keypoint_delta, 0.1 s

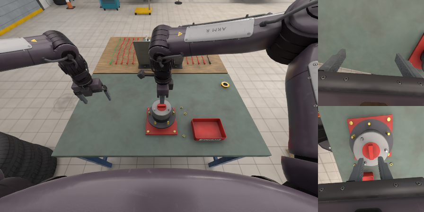R 15 444 353, 0 100 -1, 0 1 100, 30. L -320 468 365, 0 100 0, 98 0 18, 110. Base. Head 0 55. Camera 684, 0 82 57, 100 0 0

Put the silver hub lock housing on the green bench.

R499523500499499500500499500 L499500500 B500500500 E501500
